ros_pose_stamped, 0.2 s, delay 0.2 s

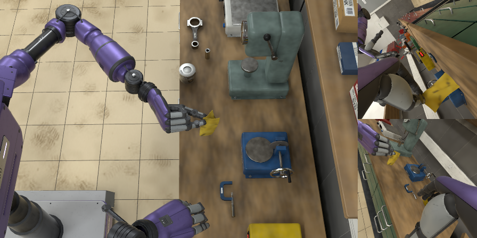R 763 -169 242, 1 0 -100, 82 58 0, 168, tips 26 -19 216, 37 183 218, 7 183 219, -22 184 213, -49 181 180. L 877 305 160, 100 -5 -8, 5 100 0, 0, tips 26 -66 219, 29 -92 220, 11 -79 110, -18 -75 98, -39 -74 89. Camera 849 -521 1728, -4 47 -88, 100 1 -4
right_pose: {position: {x: 0.7633, y: -0.1687, z: 0.2420}, orientation: {x: 0.461, y: 0.887, z: 0.000, w: 0.003}}
right_gripper: {position: 0.1680}
right_thumb: {thumb_x: 0.0262, thumb_y: -0.0186, thumb_z: 0.2162}
right_index: {index_x: 0.0369, index_y: 0.1825, index_z: 0.2183}
right_middle: {middle_x: 0.0070, middle_y: 0.1832, middle_z: 0.2192}
right_ring: {ring_x: -0.0219, ring_y: 0.1840, ring_z: 0.2128}
right_little: {little_x: -0.0491, little_y: 0.1809, little_z: 0.1800}
left_pose: {position: {x: 0.8769, y: 0.3050, z: 0.1601}, orientation: {x: 0.018, y: 0.736, z: -0.014, w: 0.677}}
left_gripper: {position: 0.0000}
left_thumb: {thumb_x: 0.0264, thumb_y: -0.0664, thumb_z: 0.2186}
left_index: {index_x: 0.0287, index_y: -0.0923, index_z: 0.2202}
left_middle: {middle_x: 0.0112, middle_y: -0.0787, middle_z: 0.1096}
left_ring: {ring_x: -0.0178, ring_y: -0.0754, ring_z: 0.0982}
left_little: {little_x: -0.0387, little_y: -0.0736, little_z: 0.0894}

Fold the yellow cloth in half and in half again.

right_thumb: {thumb_x: 0.0261, thumb_y: -0.0185, thumb_z: 0.2162}
right_index: {index_x: 0.0369, index_y: 0.1823, index_z: 0.2183}
right_middle: {middle_x: 0.0069, middle_y: 0.1831, middle_z: 0.2193}
right_ring: {ring_x: -0.0220, ring_y: 0.1838, ring_z: 0.2128}
right_little: {little_x: -0.0491, little_y: 0.1807, little_z: 0.1800}
left_pose: {position: {x: 0.8866, y: 0.3068, z: 0.1610}, orientation: {x: 0.023, y: 0.763, z: -0.017, w: 0.646}}
left_thumb: {thumb_x: 0.0273, thumb_y: -0.0796, thumb_z: 0.2147}
left_index: {index_x: 0.0306, index_y: -0.0807, index_z: 0.2163}
left_ring: {ring_x: -0.0181, ring_y: -0.0753, ring_z: 0.0982}
left_little: {little_x: -0.0378, little_y: -0.0736, little_z: 0.0895}
